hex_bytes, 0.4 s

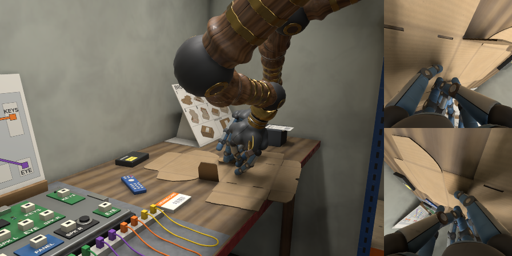R 133 346 1174, -62 72 -33, 46 0 -89, 0, tips 0 29 159, 31 4 189, -1 38 190, -32 4 190. L 143 361 1061, -30 86 41, -79 1 -61, 0, tips 0 -25 162, 27 -6 187, -1 -34 190, -32 -4 189. Base. Camera 401, 0 22 98, 100 -1 0

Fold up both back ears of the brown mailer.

7A7659503A1D803A31FFF8008008007E28128068008008008008008008018047FD800800800FFF800800800800800800800800800800800800800800800
